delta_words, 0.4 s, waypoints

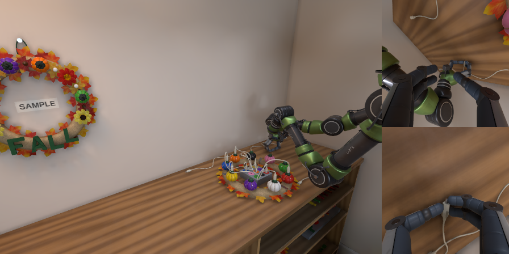R 550 628 1300, -27 96 -4, -95 -28 -17, 7, tips 0 -12 128, 12 12 131, -12 12 131. L 535 454 1144, 52 67 53, -84 50 20, 30, tips 0 24 145, 12 -23 147, -12 -23 147. Base. Camera 630, -1 31 95, 100 3 0

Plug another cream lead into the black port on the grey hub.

R down 3 near 1 tipaway 0 close 4t500502499i500497498m500498498 L right 0 tipaway 0 close 1t500500500i500500500m500500500 B500500500
